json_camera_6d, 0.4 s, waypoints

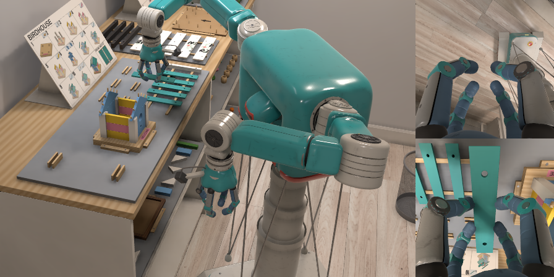R -186 -213 1916, -2 78 62, -86 30 -41, 36, tips 0 -25 123, 25 0 122, 0 25 122, -25 0 122. L 21 159 1297, -3 82 57, -89 -29 36, 26, tips 0 19 123, 20 0 123, 0 -20 123, -20 0 124. Base. Camera 1083, 4 -82 -57
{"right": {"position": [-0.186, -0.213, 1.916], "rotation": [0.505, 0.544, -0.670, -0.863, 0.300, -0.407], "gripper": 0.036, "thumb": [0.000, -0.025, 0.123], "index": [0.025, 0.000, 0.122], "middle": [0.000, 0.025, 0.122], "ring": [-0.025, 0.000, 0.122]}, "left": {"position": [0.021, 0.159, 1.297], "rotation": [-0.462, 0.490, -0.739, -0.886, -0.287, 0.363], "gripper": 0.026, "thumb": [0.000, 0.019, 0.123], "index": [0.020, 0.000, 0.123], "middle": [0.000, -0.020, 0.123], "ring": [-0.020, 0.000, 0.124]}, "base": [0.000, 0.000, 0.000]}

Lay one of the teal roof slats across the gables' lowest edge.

{"right": {"position": [-0.224, -0.211, 1.808], "rotation": [0.507, 0.647, -0.570, -0.862, 0.401, -0.312], "gripper": 0.021, "thumb": [0.000, -0.016, 0.119], "index": [0.011, 0.000, 0.117], "middle": [0.000, 0.011, 0.117], "ring": [-0.011, 0.000, 0.117]}, "left": {"position": [0.021, 0.159, 1.297], "rotation": [-0.461, 0.491, -0.739, -0.887, -0.287, 0.363], "gripper": 0.026, "thumb": [0.000, 0.019, 0.123], "index": [0.020, 0.000, 0.123], "middle": [0.000, -0.021, 0.123], "ring": [-0.020, 0.000, 0.123]}, "base": [0.000, 0.000, 0.000]}
